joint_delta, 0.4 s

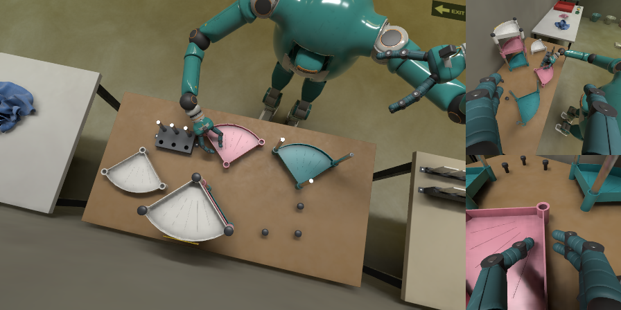R joints 41 53 -19 88 -87 52 -138, 587 -218 53, 44 69 -58, 85 -53 0, 29, tips 0 -24 145, 12 22 147, -12 23 147. L joints 94 79 4 108 -58 99 -75, 347 206 578, 41 -70 -58, -86 -51 0, 126, tips 0 75 145, 12 -74 147, -12 -74 147. Torso joints 443. Base. Camera 817 -18 1208, -19 -10 -98, -41 91 -1

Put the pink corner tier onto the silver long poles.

R499489494487497493487484t500508500i500490500m500492500 B500500500
